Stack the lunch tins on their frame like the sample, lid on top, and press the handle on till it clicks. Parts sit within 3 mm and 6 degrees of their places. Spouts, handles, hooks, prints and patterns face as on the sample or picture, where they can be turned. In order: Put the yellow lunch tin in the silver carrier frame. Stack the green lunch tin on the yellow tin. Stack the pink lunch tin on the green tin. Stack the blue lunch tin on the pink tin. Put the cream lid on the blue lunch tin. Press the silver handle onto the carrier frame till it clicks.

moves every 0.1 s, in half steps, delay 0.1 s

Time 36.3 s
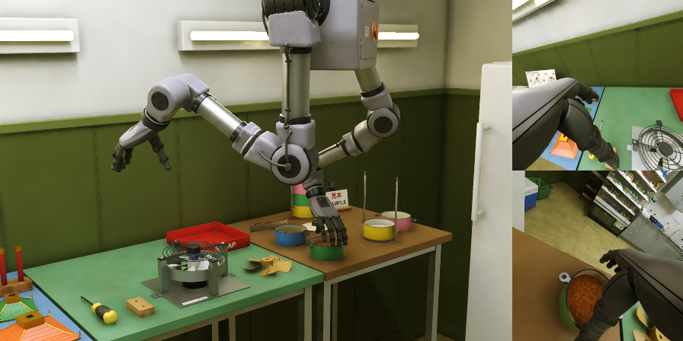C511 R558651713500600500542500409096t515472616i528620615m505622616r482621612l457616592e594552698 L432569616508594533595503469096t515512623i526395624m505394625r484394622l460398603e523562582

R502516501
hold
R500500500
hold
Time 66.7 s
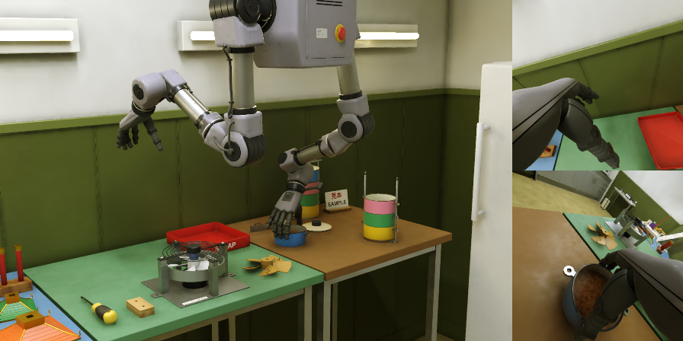C511 R529654747500600500452500412096t517485621i526604622m505606621r484601619l457615593e578559719 L419569692518594529580503440096t515512623i526395624m505394625r484394622l460398603e493562631

Ri499490502m500493502r501490501
Ri499490501m500492501r501490501
Ri499490501m500492501r501490501
R498498499i499491501
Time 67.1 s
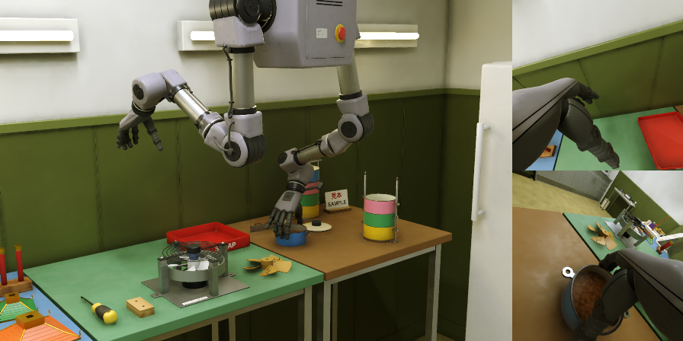C511 R529654747500600500452500412096t518482620i525599623m505602623r485596620l457615593e578559719 L419569692518594529580503440096t515512623i526395624m505394625r484394622l460398603e493562631

R500476500
R500448500
R500420500
R500398500
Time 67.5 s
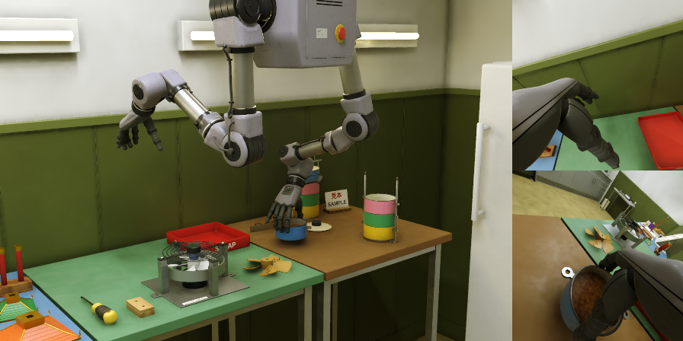C511 R529646747500600500452500412096t518482620i525599623m505601623r485595620l457615593e581559718 L419569692518594529580503439096t515512623i526395624m505394625r484394622l460398603e493562631

R500390500
R501388503
R499394502
R497400501
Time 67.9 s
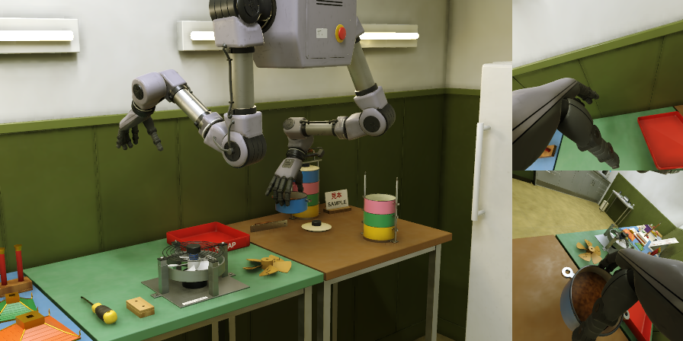C511 R529623747500600500452500412096t519481620i525599623m505601623r485595620l457615593e594554718 L419569692518594529580503439096t515512623i526395624m505394625r484394622l460398603e493562631

R498418499
R500444500
R500472500
hold
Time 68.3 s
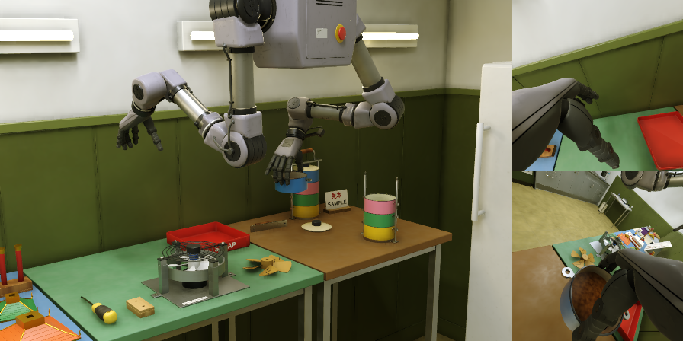C511 R529607747500600500452500412096t519481620i525599623m505601623r485595620l457615593e602549724 L419569692518594529580503439096t515512623i526395624m505394625r484394622l460398603e493562631

hold
hold
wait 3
R499500502
hold
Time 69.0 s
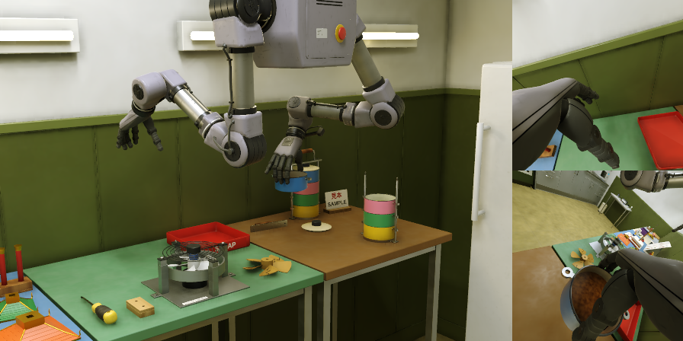C511 R529607747500600500452500412096t519481620i525599623m505601623r485595620l457615593e603549724 L419569692518594529580503440096t515512623i526395624m505394625r484394622l460398603e493562631

hold
hold
B498497496
B493490484
B485481467
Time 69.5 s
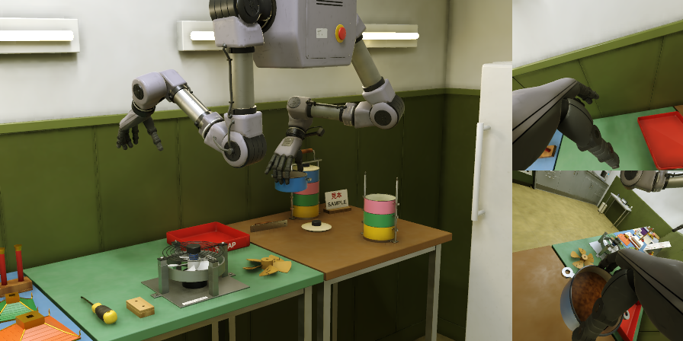C511 R529607747500600500451500413096t518481620i525598623m505601623r485595620l457615593e603549724 L419569693518594529579503439096t515512623i526395624m505394625r484394622l460398603e493562631

B478473452
B473468442
B470465435
B470465435
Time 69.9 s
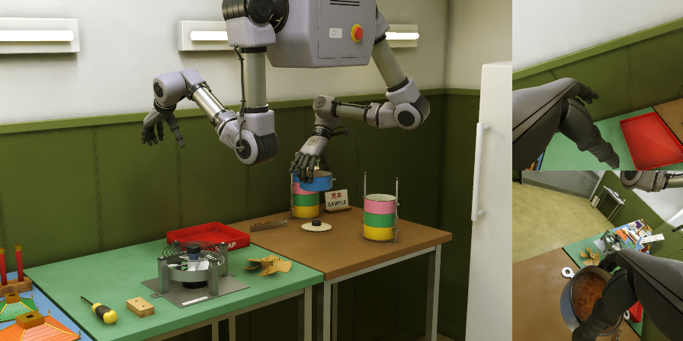C511 R554607749500600500440500420096t518481620i525598623m505601623r485595620l457615593e624549717 L438569710522594526570503429096t515512623i526395624m505394625r484394622l460398603e503562640

B472466439
B477472449
B484480463
B491489480
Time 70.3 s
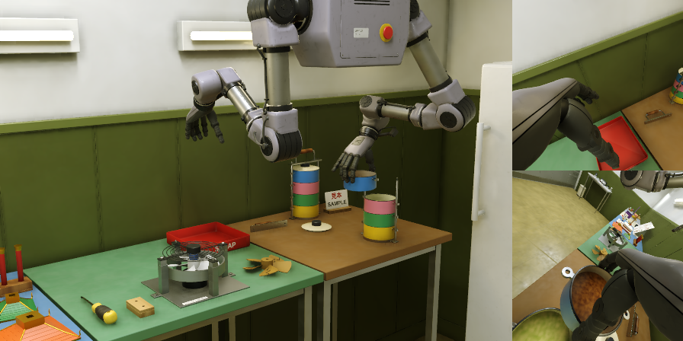C511 R590607747500600500426500432096t519481620i525598623m505601623r485595620l457615593e652549702 L468569730527594521556503417096t515512623i526395624m505394625r484394622l460398603e518561649

hold
hold
hold
hold
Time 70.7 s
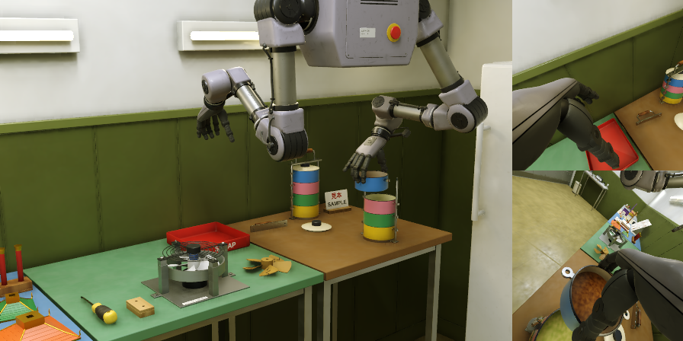C511 R595607745500600500424500435096t519481620i525598623m505601623r485595620l457615593e656549698 L473569733527594521553503415096t515512623i526395624m505394625r484394622l460398603e521562650

hold
R512484512500498500500
R524468527499496502500
R538452541499494502500
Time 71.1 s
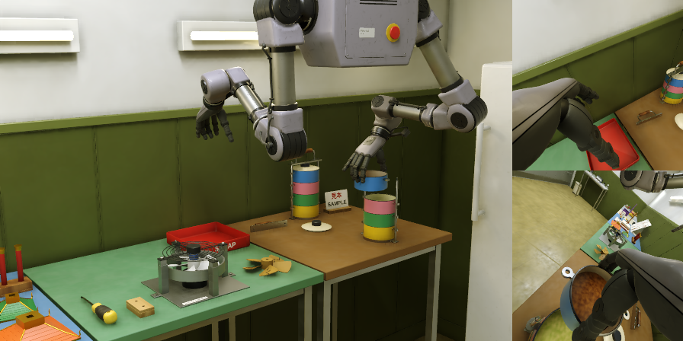C511 R596606746500600500424500435096t519481620i525598623m505601623r485595620l457615593e658548700 L472569733527594521553503415096t515512623i526395624m505394625r484394622l460398603e521562649

R543446545498494504500
R539452539498494504500
R529466527
R514482513
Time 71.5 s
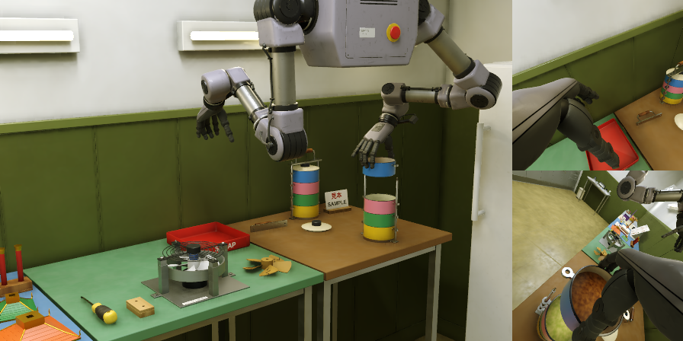C511 R604596755498600499427498431096t519481620i525598623m505601623r485595620l457615593e675531718 L473569733527594521553503415096t515512623i526395624m505394625r484394622l460398603e521562649

hold
hold
hold
hold
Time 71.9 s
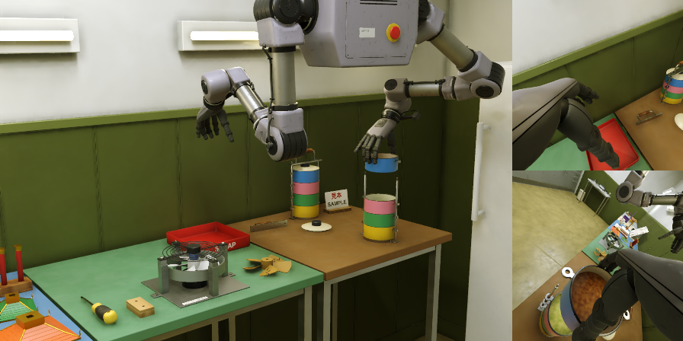C511 R606594757497600499428497431096t519481620i525598623m505601623r485595620l457615593e679526723 L473569733527594521553503415096t515512623i526395624m505394625r484394622l460398603e521562650

hold
hold
R498498499
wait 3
R501524503500498500500
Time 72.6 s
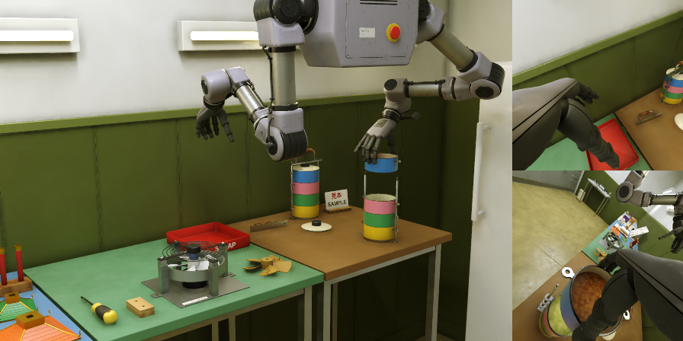C511 R606594757497600499428497431096t519481620i525598623m505601623r485595620l457615593e678527722 L473569733527594521553503415096t515512623i526395624m505394625r484394622l460398603e521562650

R501548503
R498550499
R500542500
R500534500
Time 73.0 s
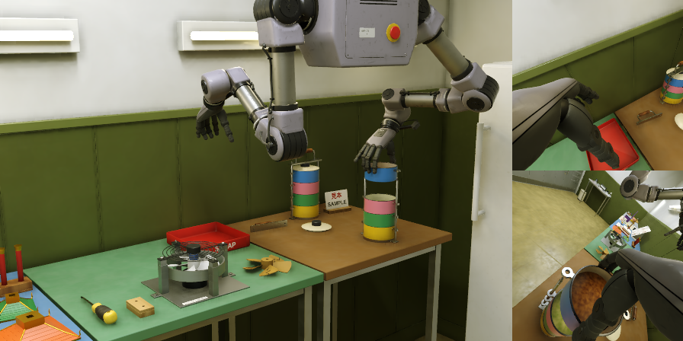C511 R606603757497600498428497430096t519481620i525598623m505601623r485595620l457615593e672536717 L473569733527594521553503415096t515512623i526395624m505394625r484394622l460398603e521562650

R498528499
R502524501
R502522501
R500512500
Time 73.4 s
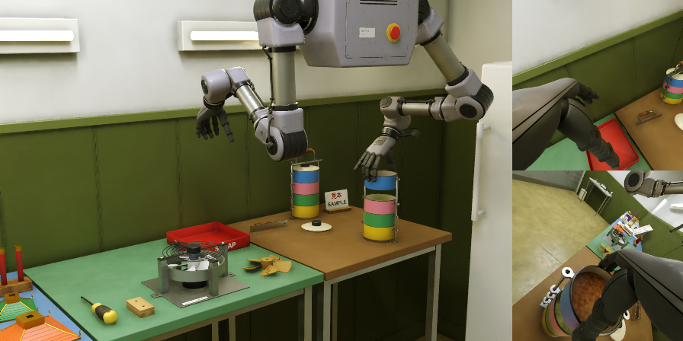C511 R606609757497600498428497430096t519481620i525598623m505601623r485595620l457615593e666541713 L473569733527594521553503415096t515512623i526395624m505394625r484394622l460398603e521562650

hold
hold
hold
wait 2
R499520502
